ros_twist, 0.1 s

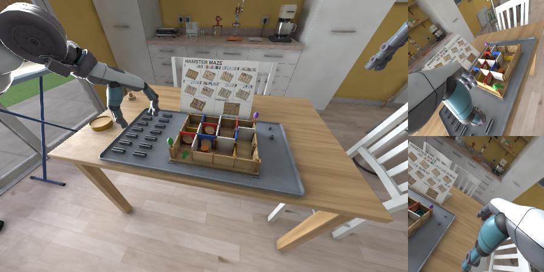R 693 -350 368, 0 0 -100, 100 0 0, 119, tips 21 -14 152, 30 130 154, 6 130 155. L 591 300 219, -1 -1 -100, -82 57 0, 79, tips 21 -8 153, 30 -107 155, 5 -107 155. Base. Head 12 42. Camera 262 18 477, 73 15 -67, 21 -98 0

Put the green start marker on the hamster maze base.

right_twist: {linear: {x: 0.000, y: 0.000, z: 0.000}, angular: {x: 0.00, y: 0.00, z: 0.00}}
right_gripper: {position: 0.119}
right_thumb: {thumb_x: 0.000, thumb_y: 0.000, thumb_z: 0.000}
right_index: {index_x: 0.000, index_y: 0.000, index_z: 0.000}
right_middle: {middle_x: 0.000, middle_y: 0.000, middle_z: 0.000}
left_twist: {linear: {x: -0.004, y: 0.032, z: 0.005}, angular: {x: 0.05, y: 0.02, z: 0.08}}
left_gripper: {position: 0.080}
left_thumb: {thumb_x: 0.000, thumb_y: 0.000, thumb_z: 0.000}
left_index: {index_x: 0.000, index_y: 0.000, index_z: 0.000}
left_middle: {middle_x: 0.000, middle_y: 0.000, middle_z: 0.000}
cmd_vel: {linear: {x: 0.000, y: 0.000}, angular: {z: 0.00}}
head: {pan: 0.00, tilt: 0.00}
